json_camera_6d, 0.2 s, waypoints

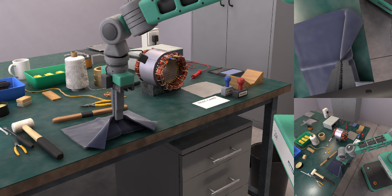R -88 51 982, -2 91 42, 58 36 -73, 3. Camera 1194, -5 -94 -33
{"arm": {"position": [-0.088, 0.051, 0.982], "rotation": [0.816, -0.227, 0.532, 0.578, 0.355, -0.735], "gripper": 0.003}}

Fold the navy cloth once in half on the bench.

{"arm": {"position": [-0.098, 0.046, 0.995], "rotation": [0.815, -0.228, 0.532, 0.579, 0.341, -0.741], "gripper": 0.000}}
